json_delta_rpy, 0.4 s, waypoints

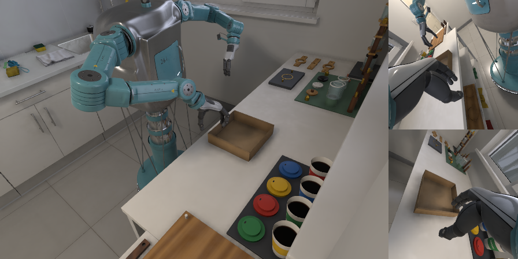R 429 -200 162, 0 0 -100, 70 71 0, 71, tips 15 4 124, 21 90 125, 4 90 125. L 327 248 164, 0 0 -100, -18 98 0, 29, tips 15 -25 124, 21 -69 125, 4 -69 125. Base. Camera 734 -875 743, -39 67 -63, 89 44 -7

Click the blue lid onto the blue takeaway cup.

{"right": {"position": {"x": 0.0, "y": -0.3, "z": -0.1}, "thumb": {"thumb_x": 0.1, "thumb_y": 0.1, "thumb_z": 0.0}, "index": {"index_x": 0.0, "index_y": 0.5, "index_z": 0.2}, "middle": {"middle_x": 0.1, "middle_y": -0.1, "middle_z": -0.3}}, "left": {"position": {"x": 0.0, "y": -0.3, "z": 0.0}, "rotation": {"roll": 0.1, "pitch": 0.0, "yaw": 0.0}, "thumb": {"thumb_x": 0.1, "thumb_y": 0.2, "thumb_z": 0.0}, "index": {"index_x": 0.0, "index_y": -0.1, "index_z": 0.0}, "middle": {"middle_x": 0.0, "middle_y": 0.1, "middle_z": 0.0}}, "base": {"forward": -2.7, "left": -59.3, "turn_left": 13.3}}
